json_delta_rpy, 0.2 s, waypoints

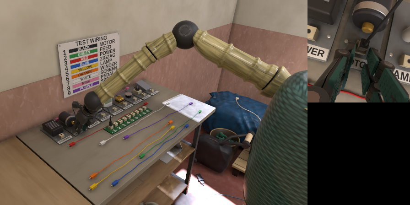R 975 10 38, 51 -9 -86, -19 -98 -1, 21. Base. Camera 239 750 773, 36 -79 -50, -89 -46 7

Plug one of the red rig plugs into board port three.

{"arm": {"position": {"x": -13.5, "y": 3.6, "z": 29.6}, "rotation": {"roll": -0.3, "pitch": 0.2, "yaw": 0.0}}, "base": {"forward": -0.2, "left": 0.0, "turn_left": 0.0}}
